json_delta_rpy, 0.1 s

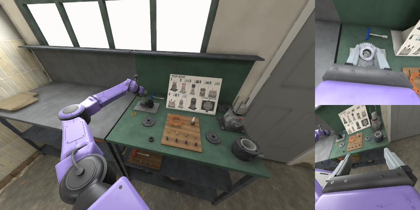R 315 -277 397, 66 56 -50, 53 -82 -21, 94. L 589 669 161, 71 29 -64, 38 -93 0, 43. Head 43 38. Camera 114 60 611, 58 54 -61, 68 -73 0

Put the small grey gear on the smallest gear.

{"left": {"position": {"x": 0.0, "y": 0.6, "z": -2.7}, "rotation": {"roll": 0.0, "pitch": 0.1, "yaw": -0.3}, "grip": 0.29}}
